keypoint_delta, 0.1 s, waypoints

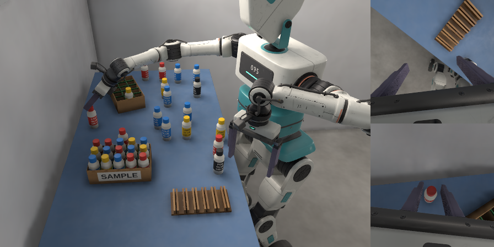R -428 792 1215, -63 76 13, 19 0 98, 46. L 205 706 746, 0 100 0, -78 0 63, 128. Base. Camera 919, 0 60 80, 100 0 0

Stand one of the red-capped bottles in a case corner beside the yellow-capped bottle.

R500515501500499499500499499 L499500501502501501499500497 B500500500
